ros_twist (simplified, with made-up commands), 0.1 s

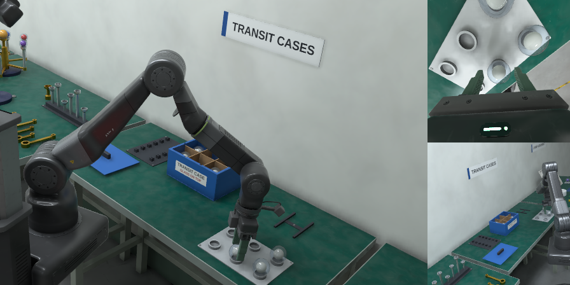R 202 -537 847, -6 5 -100, -87 -50 2, 64. Base. Camera -908 -827 1729, 84 31 -44, 39 -91 11

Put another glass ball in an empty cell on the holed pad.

twist: {linear: {x: 0.000, y: 0.000, z: 0.000}, angular: {x: 0.00, y: 0.00, z: 0.00}}
gripper: {position: 0.064}
cmd_vel: {linear: {x: 0.000, y: 0.000}, angular: {z: 0.00}}
